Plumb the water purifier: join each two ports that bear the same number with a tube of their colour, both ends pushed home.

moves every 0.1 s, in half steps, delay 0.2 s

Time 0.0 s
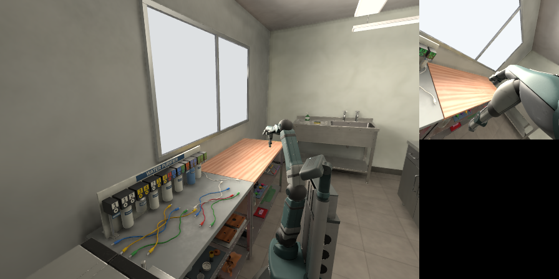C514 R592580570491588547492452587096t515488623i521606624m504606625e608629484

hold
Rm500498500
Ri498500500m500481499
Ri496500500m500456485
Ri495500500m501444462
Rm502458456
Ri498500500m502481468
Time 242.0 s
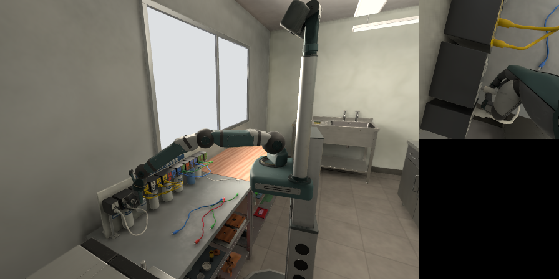C514 R382643479424556466541581542000t518539604i518557610m507546561e492553485

R503500508500502500500t502515492i504484488m500500502
Rt500503499i501495494m500497505
Rt500493502i500505498m500496509
Rt500490503i500507498m500498508
Rt500490503i499506498m500500507
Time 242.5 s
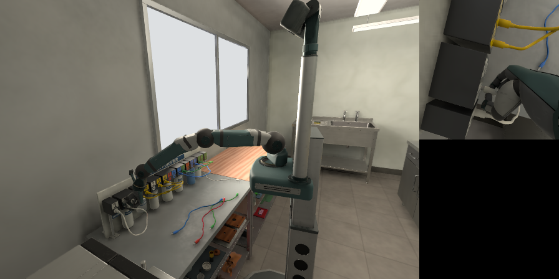C514 R383643479424556467542581542000t517538605i518558610m507545563e492553485

Rt500494501i499505499m499500506
R500502497t500499499i500501500m499500506
R505502496502494503500m499501507
R511504494504490505500m500501507
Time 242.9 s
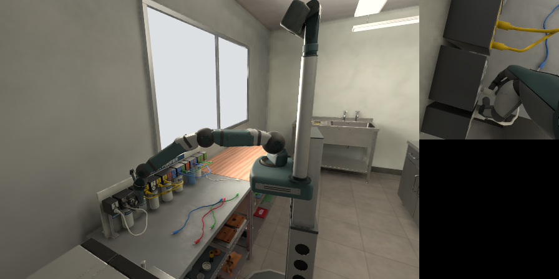C514 R383643480424556467542581541011t517528608i517566608m506543571e492552486

R514504495505488506500m500502507
R514502495506486508500
R515502493506486508500
R516500495505488506500
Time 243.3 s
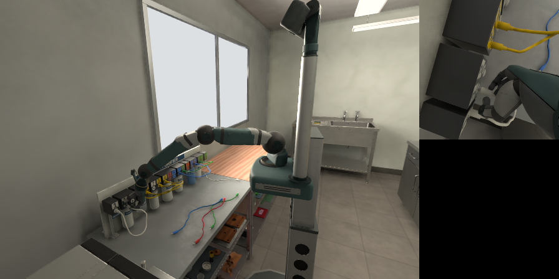C514 R385643479425554463536581546010t518529606i518565608m506543577e493547485

hold
R504500499501498502500
Rm500499499
hold
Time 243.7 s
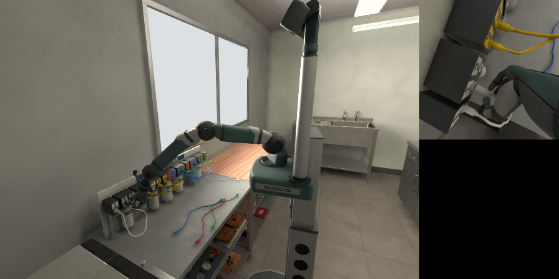C514 R387643478425553459530581551011t518529606i518565608m506544579e494544485

Rm500500499
Rm500500498
Rm500500498
Rt500503500i500496500m500500496
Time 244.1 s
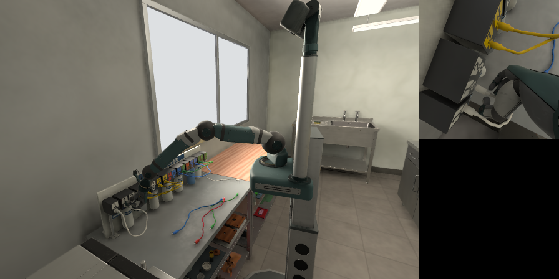C514 R388643478425553459529581551010t518529606i518565608m506544578e494544485

Rt500505500i500495500
R502500499i500495500
Ri501495500
Ri501495500
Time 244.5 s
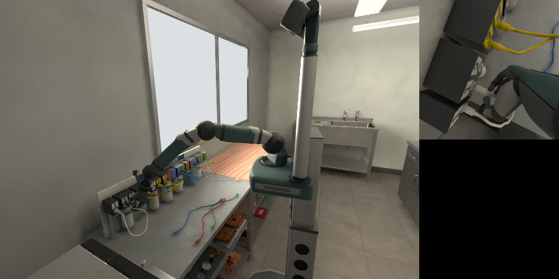C514 R388643478425553459529581551007t518531606i518562608m506544575e494544485

Rt500501500i501495500
Rt500497500i500495500
Ri500495500
Rt500501499i500498498
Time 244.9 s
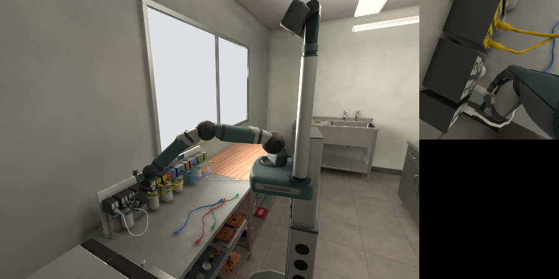C514 R388643478425553459529581551000t518534606i519556608m506544574e494543485

R495498504t501512495i502491494m500500498
R489498509t502519490i503485488m500500497
R484500512t503519489i504483488m500500497
R480500513t503520488i504482486m500500497
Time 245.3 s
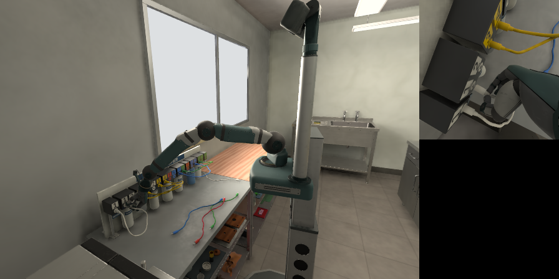C514 R387643478425553459530581551000t517535605i519553607m506544573e493544485

R474498515500500500500i504482487m500500497
R471496515t503519489m500500497
R471494512m500500497
R469492509i504482488m500500497
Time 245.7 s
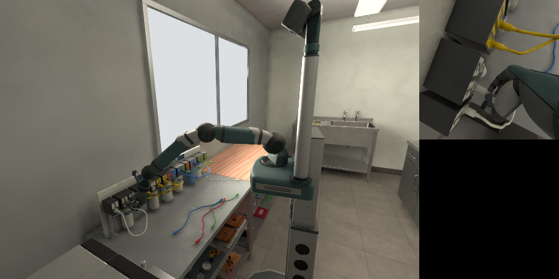C514 R386644479426553460530581551000t517537604i519553606m506544570e493547486

R468492507
R468490504m500500497
R471490505
R475492504
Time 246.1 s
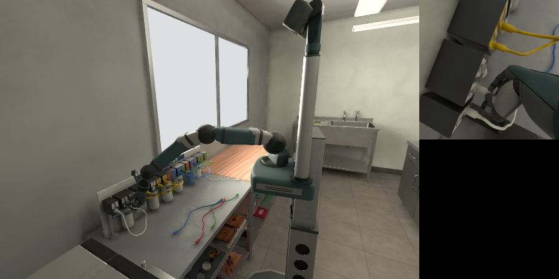C514 R386644479426554460531580551000t517538604i519554606m506545566e493548486

R482494506m500500498
R490496507
R498496504
R503496500
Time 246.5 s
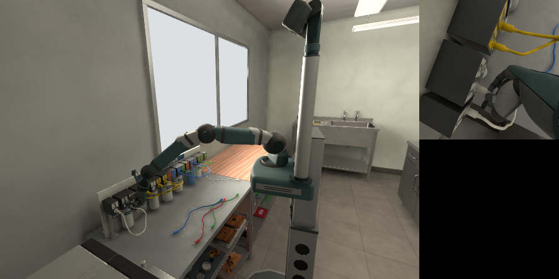C514 R386644479426553460530581551000t517537604i519554606m506545564e493547486

R503498498
R502498496t503519488i504480486
hold
R500498497
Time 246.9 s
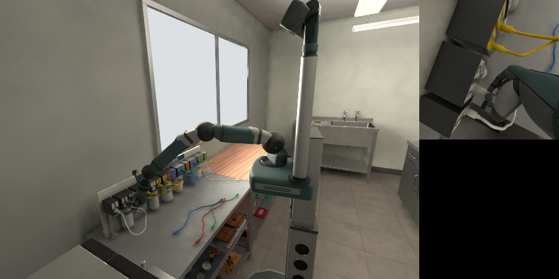C514 R386643480425553460530581551000t517537605i519553607m506545563e493545486

hold
hold
hold
hold
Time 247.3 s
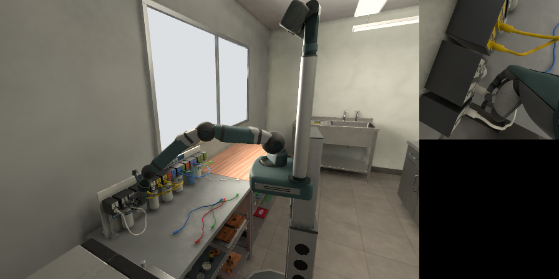C514 R386643479425553460530581551000t517537605i519553607m506545563e493545486

B500500500
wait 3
Ri504481486
Rt502513494i502488492m500500503
Rt501501499i500501498m500500506
Rt500493502i498510500m500498509
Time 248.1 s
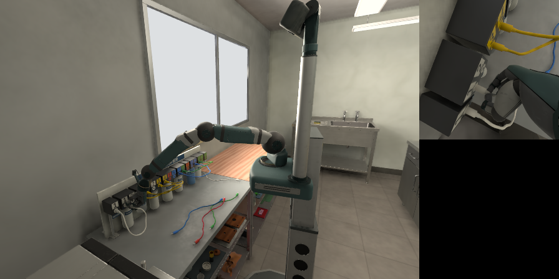C514 R386643479425553460530581551000t517537605i519553607m506545564e493545486

Rt500492501i498511500m500499508
Rt499491502i498510501m500499504
Rt500496500i500504500m500500503
Rt500499500m500501503
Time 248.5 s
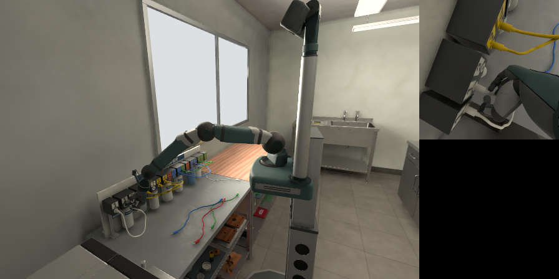C514 R387643479425553459530581551009t518530606i518564608m506543572e493545485

Rt500501500i500499500m500501503
Rt500501500m500501503
hold
hold
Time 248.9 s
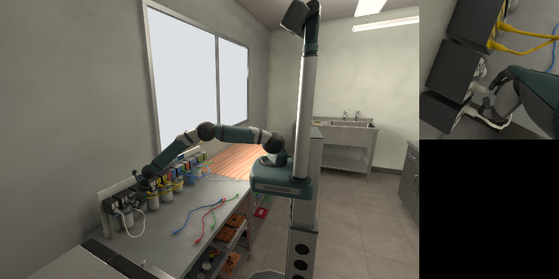C514 R387643479425553460530581551010t518529607i518565608m506543575e493545486

hold
R495500504500500503500m499501501
R492500506500502503500
R489500509500502503500
R488500507500502503500
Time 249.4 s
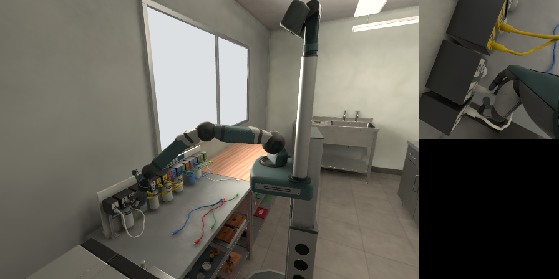C514 R386643479425552460529581551010t518529606i517565608m506543575e493545486

R488500507498502504500m500501500
R489500506498504504500
R492500503
hold
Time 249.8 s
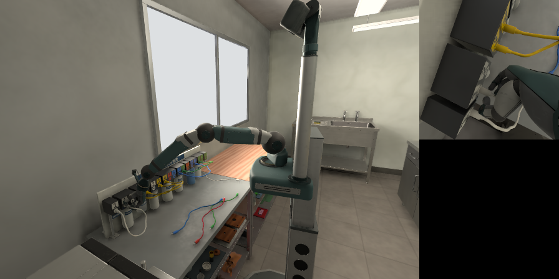C514 R384643481423550461529582549010t518530606i518565608m506544575e493547486

Rm501500500
hold
Rt500505500i501495500
Rm500499500
Ri501495500
Ri500495500
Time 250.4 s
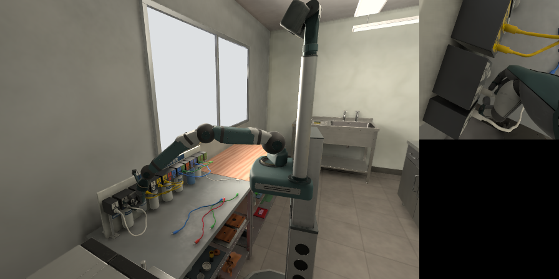C514 R383643481423550461528582549007t518532606i518563608m507544575e493547486

Rt500497500i500499500
Rt501506496i501491495m500500498
Rt502516491i503484490m500500497
Rt503521488i505480487m500500497
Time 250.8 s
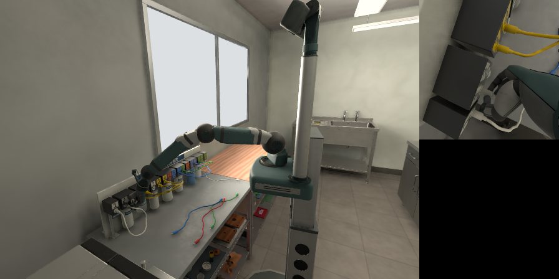C514 R383643481423550461528582549004t518532607i518560608m507543575e493547486

Ri504481488m500500497
Rm500500497
Rt502519489m500500497
Rm500500497
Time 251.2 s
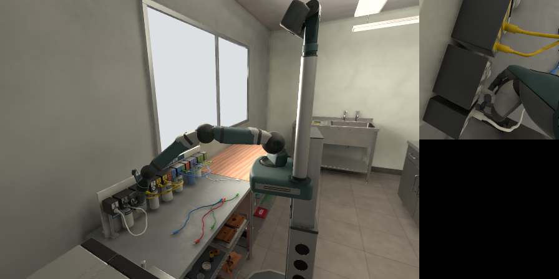C514 R383643481423550461529582549000t518535605i518558607m507544570e493547486

Rm500500497
hold
Rt502519488i504480487m500500497
R503500500
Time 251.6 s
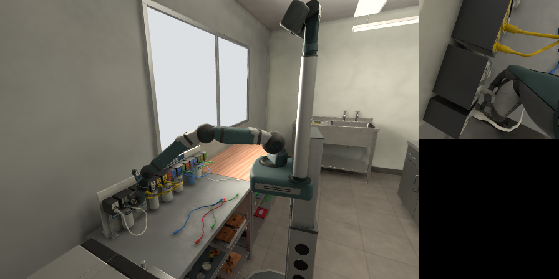C514 R383643481423550461529582549000t518536605i518558608m507544567e493547486

hold
Rm500501498
R503500500
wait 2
R504500499
R506500498
hold
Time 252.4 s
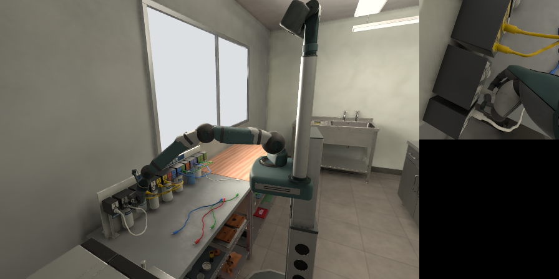C514 R383643481423550461528582549001t518536606i519558608m507545563e493547486

hold
hold
R508500497
R512500496
R514500495
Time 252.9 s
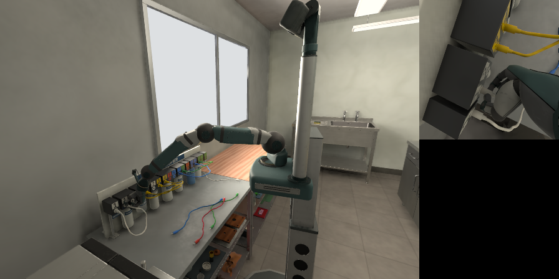C514 R384643481423550461528582549001t519536606i519558608m507545563e493547486

R517500492
R519500492500500500500
R521500491
R516500495
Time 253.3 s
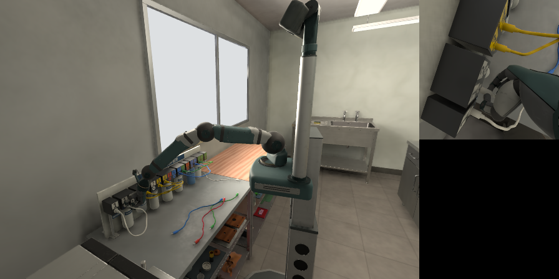C514 R386643479423550461528582549000t519536606i519558608m507545563e493544486

R512502496498500501500
R508500497
R504498499
R501500502
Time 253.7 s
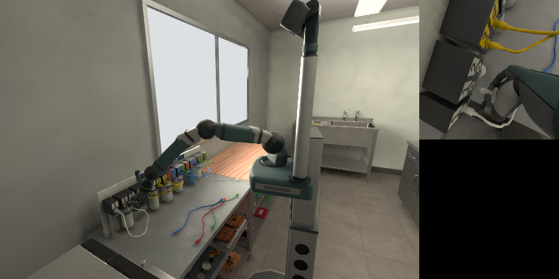C514 R388643478422549461528583549001t518536606i519558608m507545563e494542485

R498500501
hold
hold
hold
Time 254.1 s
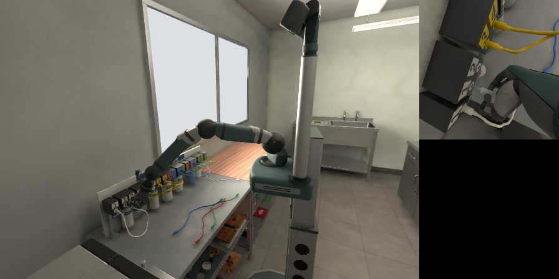C514 R388643478422549461528583549001t518536606i519558608m507545563e494542485

R497500502500502503500
R494500505499502506500
R492502506
R489500506500500503500
R488500507
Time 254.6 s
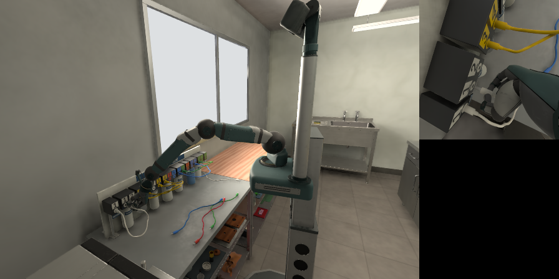C514 R388643478421548461527583548001t518536606i519558608m507545563e494542485

R489498509
R491498507500500500500
R491498507
R486498508
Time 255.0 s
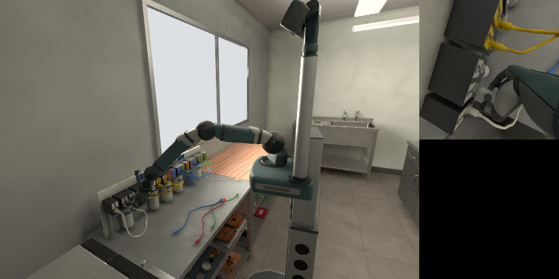C514 R386643480421547461526584548000t518536606i519558608m507545563e493544486

R483498508500500500500
R482498509
R483496508
R500500500500500500500
